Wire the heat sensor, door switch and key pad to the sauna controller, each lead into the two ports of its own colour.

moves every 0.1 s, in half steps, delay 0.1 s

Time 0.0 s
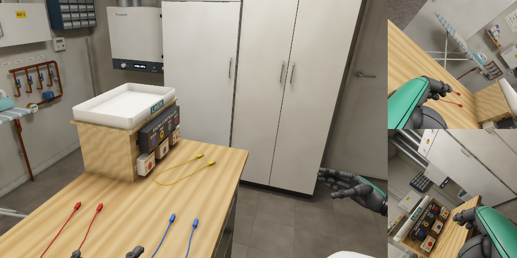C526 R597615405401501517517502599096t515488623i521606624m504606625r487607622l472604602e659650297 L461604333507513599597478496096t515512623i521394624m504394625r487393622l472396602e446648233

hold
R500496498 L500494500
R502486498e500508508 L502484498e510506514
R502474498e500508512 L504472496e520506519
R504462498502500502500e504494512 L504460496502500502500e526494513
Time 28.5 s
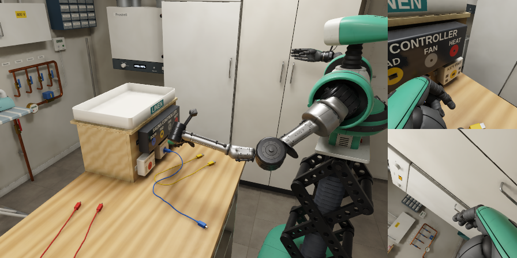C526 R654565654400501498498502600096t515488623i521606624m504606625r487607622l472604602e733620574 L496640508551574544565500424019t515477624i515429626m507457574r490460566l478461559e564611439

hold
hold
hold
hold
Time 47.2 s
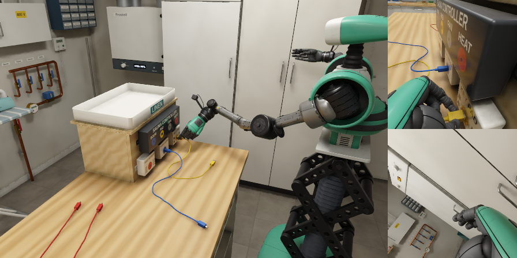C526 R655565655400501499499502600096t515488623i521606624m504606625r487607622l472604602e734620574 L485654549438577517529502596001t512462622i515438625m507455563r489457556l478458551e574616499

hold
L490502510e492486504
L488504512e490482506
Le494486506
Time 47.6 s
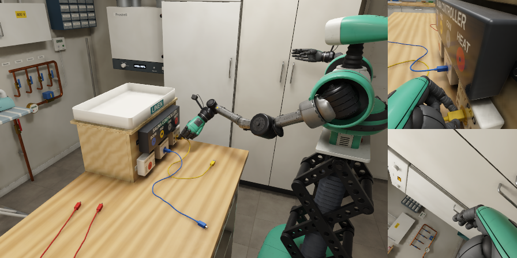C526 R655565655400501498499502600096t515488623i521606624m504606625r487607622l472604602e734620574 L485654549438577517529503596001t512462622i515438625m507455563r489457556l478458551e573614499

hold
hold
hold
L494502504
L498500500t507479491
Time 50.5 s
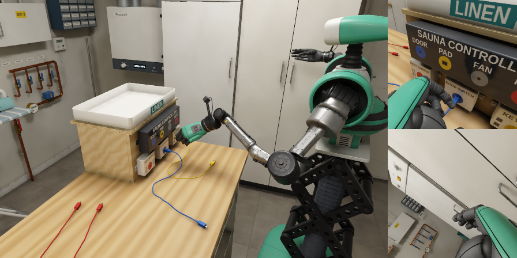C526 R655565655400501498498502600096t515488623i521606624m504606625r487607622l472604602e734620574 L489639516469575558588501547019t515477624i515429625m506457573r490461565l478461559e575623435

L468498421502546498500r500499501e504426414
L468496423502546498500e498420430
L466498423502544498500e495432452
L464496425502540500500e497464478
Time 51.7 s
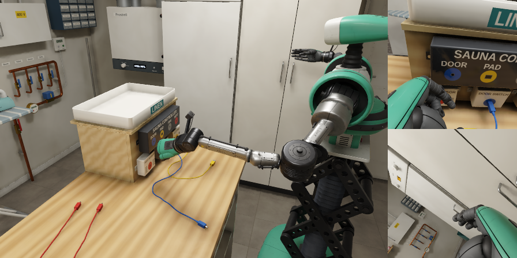C526 R655565655400501499499502600096t515488623i521606624m504606625r487607622l472604602e734620574 L477638484505574567600500492019t515477624i515429625m506457574r490460566l479461560e576603414

B500504500
B499511500
B499519500
B499525500
B499531500
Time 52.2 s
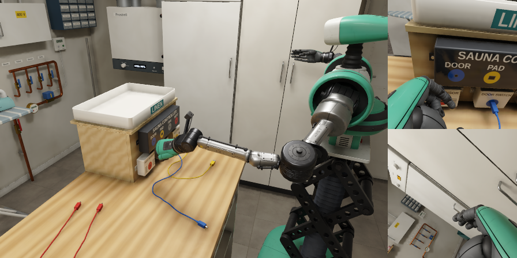C526 R652566651400501498498502600096t515488623i521606624m504606625r487607622l472604602e730620568 L475637480505574567600500492019t515477624i515429625m506457574r490460566l479461560e572603408

B498537501
B497543501
B497547500
B498550500
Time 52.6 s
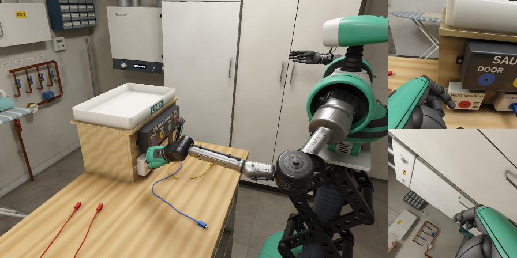C526 R644566636400501498498502600096t515488623i521606624m504606625r487607622l472604602e722620552 L467638465505574567600500493019t515477624i515429625m506457574r490460566l479461560e564603392

B498552501
B497553501
B497554500
B497554500
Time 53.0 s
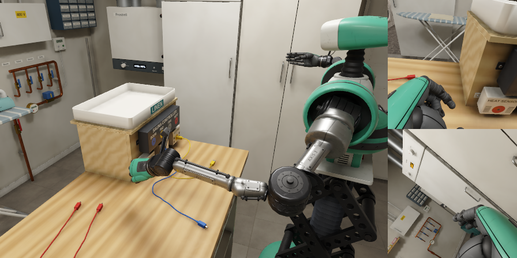C526 R633565616400501498498502600096t515488623i521606624m504606625r487607622l472604602e711620532 L456638444505574567600500493019t515477624i515429625m506457574r490460566l479461560e554603372

B497552501
B497549501
B498546500
B498542500
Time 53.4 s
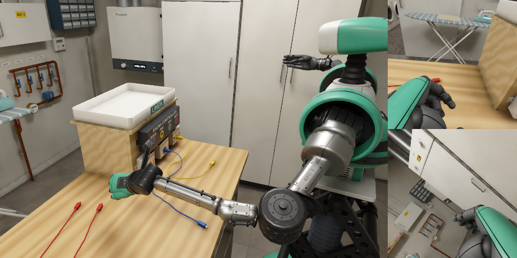C526 R624565598400501498498502600096t515488623i521606624m504606625r487607622l472604602e703620517 L447638426505574567600500493019t515477624i515429625m506457574r490460566l479461560e546603357

B498537500
B498531501
B499524500
B499517500
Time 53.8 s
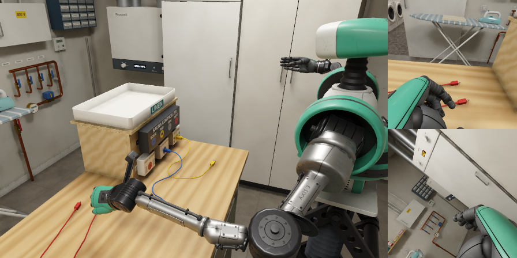C526 R616565583400501498498502600096t515488623i521606624m504606625r487607622l472604602e696620503 L440638411505574567600500493019t515477624i515429625m506457574r490460566l479461560e539603342

B499511500
hold
hold
hold
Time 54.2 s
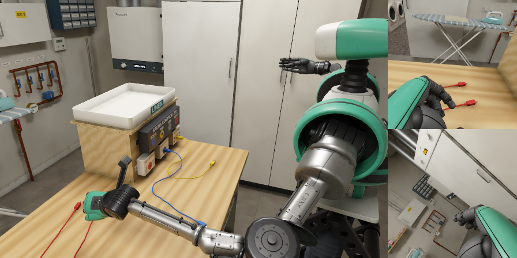C526 R614565578400501498498502600096t515488623i521606624m504606625r487607622l472604602e693620498 L437638406505574567600500493019t515477624i515429625m506457574r490460566l479461560e537603337

hold
hold
hold
L500500498
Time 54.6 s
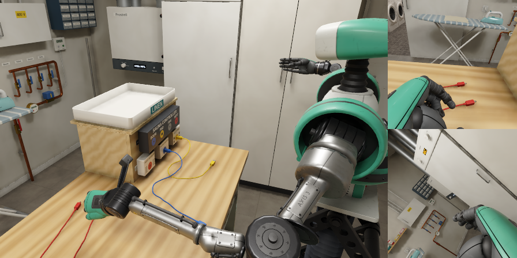C526 R614565579400501498498502600096t515488623i521606624m504606625r487607622l472604602e693620498 L438638407505574567600500493019t515477624i515429625m506457574r490460566l479461560e537603338

hold
hold
hold
L488506508
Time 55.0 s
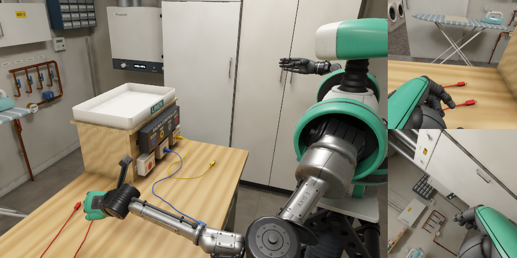C526 R614565579400501498498502600096t515488623i521606624m504606625r487607622l472604602e693620498 L438638407505574567600500493019t515477624i515429625m506457574r490460566l479461560e537603337

L474514517
L455524531
L441532542
L441532544500502502500
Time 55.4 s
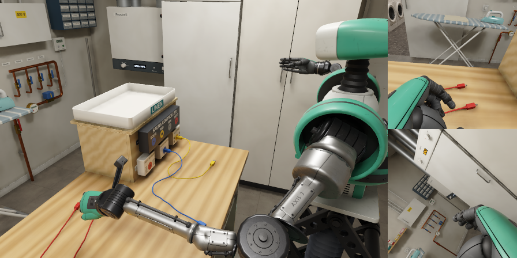C526 R614565579400501498498502600096t515488623i521606624m504606625r487607622l472604602e693620498 L431642411505574567600499493019t515477624i515429625m506457574r490460566l479461560e530609349

L449528539
L463520527
L478512517
L490506506
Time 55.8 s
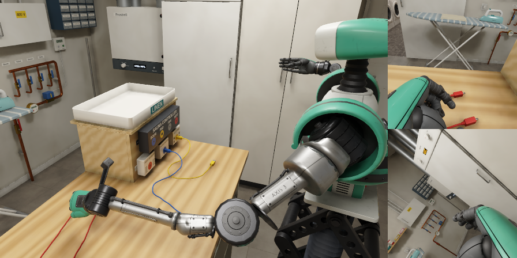C526 R614565579400501498498502600096t515488623i521606624m504606625r487607622l472604602e693620498 L421647419506574567600500492019t515477624i515429625m506457574r490460566l479461560e524610363

hold
L500500500
hold
L500502502
L500514516
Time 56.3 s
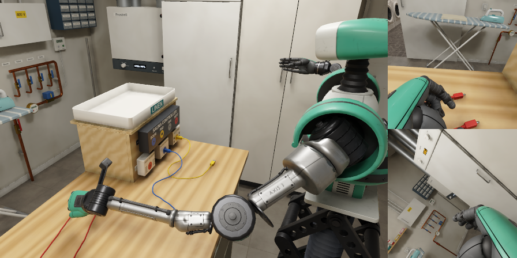C526 R614565579400501498498502600096t515488623i521606624m504606625r487607622l472604602e693620498 L420648419505574567600500492019t515477624i515429625m506457574r490460566l479461560e523610363

L499528532
L499540542
L499546542
L499546530
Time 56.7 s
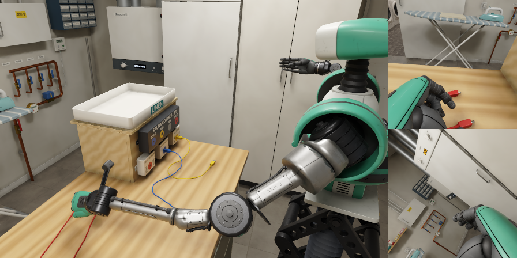C526 R614565579400501498498502600096t515488623i521606624m504606625r487607622l472604602e693620498 L420655426505574567600500492019t515477624i515429625m506457574r490460566l479461560e522612370

L502542516
L500530506
L500520502
hold
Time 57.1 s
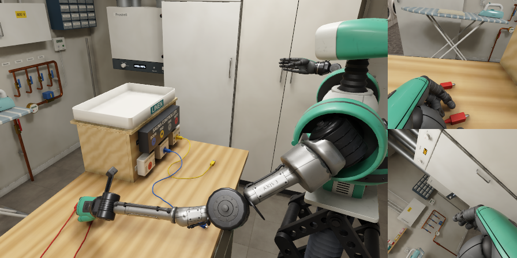C526 R614565579400501498498502600096t515488623i521606624m504606625r487607622l472604602e693620498 L420663429505574567600500492019t515477624i515429625m506457574r490460566l479461560e522613375

hold
hold
L500504500
L500506500t500501500
L500506500
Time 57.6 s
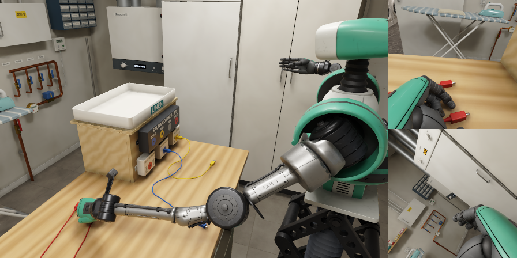C526 R614565579400501498498502600096t515488623i521606624m504606625r487607622l472604602e693620498 L420663429505574567600500492019t516477624i515429625m506457574r490460566l479461560e522613376

Lt499501501
Lt499500501i500501500
Lt499493499i500508499m500499499r500500499l500500499
Lt499498500i500502500m500499500r500500501l501500500
L500502502t498495500i499504500
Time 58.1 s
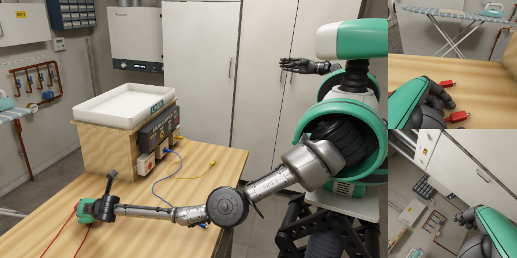C526 R614565579400501498498502600096t515488623i521606624m504606625r487607622l472604602e693620498 L420664429505574567600500492016t517475624i515432625m506457574r490460565l479461559e522613376

L500496500t498497500i499503500m500500501r500500501
Lt499496500i500504500
Lt499495500i500505500
Lt500496500i501504500
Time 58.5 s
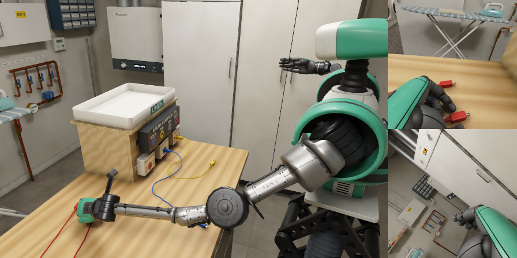C526 R614565579400501498498502600096t515488623i521606624m504606625r487607622l472604602e693620498 L420663429505574567600500492010t515471624i515435625m506457574r490460566l479461560e522613375

Lt500496500i501504500
Lt500495500i501505500
Li500504500
Lt500496500i500505500
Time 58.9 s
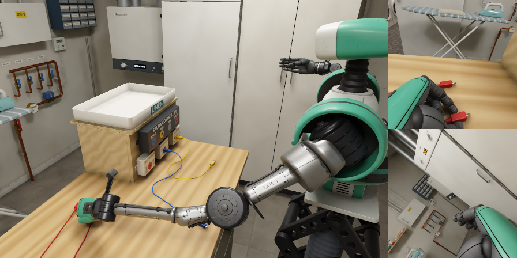C526 R614565579400501498498502600096t515488623i521606624m504606625r487607622l472604602e693620498 L420663429505574567600500492003t515466625i516440626m506456574r490460566l479461560e522613375

L500498500t500495498i500505498r500500499
L500486500t501484494i502515494m500500497r500500497l500500498
L502472502t503475489i505524488l500500497
L506452504500496500500t503473488i505525488m500500497r500500497
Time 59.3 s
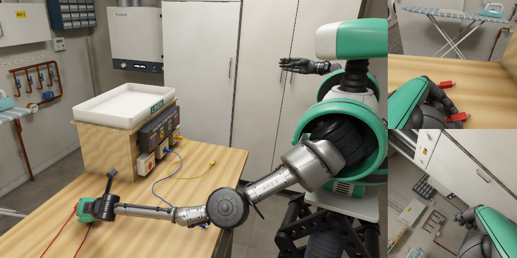C526 R614565579400501498498502600096t515488623i521606624m504606625r487607622l472604602e693620498 L420662429505574567600500492001t515465624i516442625m506456574r490460565l479461559e522613375

L514440508500490498500t503473488i505526488m500500497r500500497l501500497
L535446521500480498500m500500497r500500497e525512443
L555458533500470498500m500500497r500500497l501499498e539530449
L569470544500462500500t504474489m500500497r500500497l500500498e545540467
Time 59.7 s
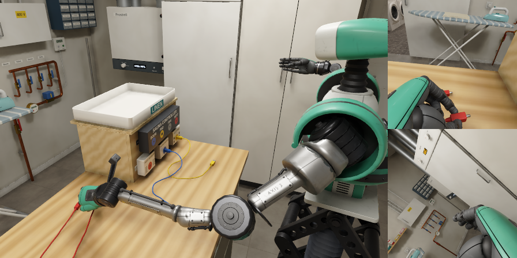C526 R614565579400501498498502600096t515488623i521606624m504606625r487607622l472604602e693620498 L425651432498575566600500503000t515464624i516442625m506456569r491460561l480461555e528616363

L577480552500458500500
L581488556502456500500i505526487m500500497r499499497l500500498
L581494556502454500500
L579496554502454498500m500500497l500499498
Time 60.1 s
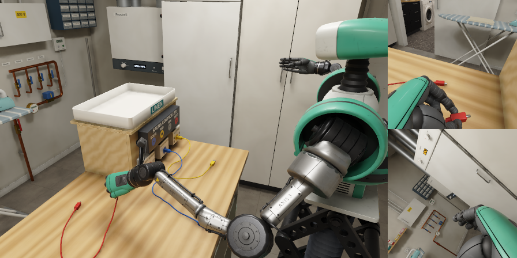C526 R614565579400501498498502600096t515488623i521606624m504606625r487607622l472604602e693620498 L438647442480575563596500530000t515464624i516442625m506456567r491460559l479461553e535623362

L579498556500456498500
L581500556500456498500m500499498r500499499l500499499e526538573
L581502558500456500500e524532581
L579504558500454500500e526524593
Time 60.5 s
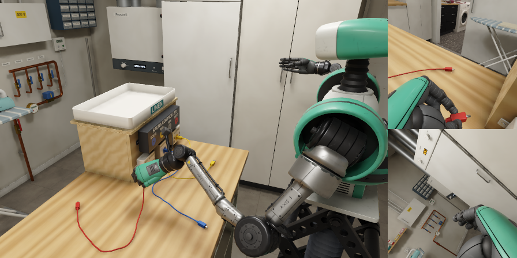C526 R614565579400501498498502600096t515488623i521606624m504606625r487607622l472604602e693620498 L456646454458574552578500563000t515464624i516442625m506455564r490459557l479460552e543635379

L578504560500454498500m500500499r500498499l500499499e525516601
L578504562500456498500e525506605
L576506564498456498500e525498607
L564508564498462498500e523488603
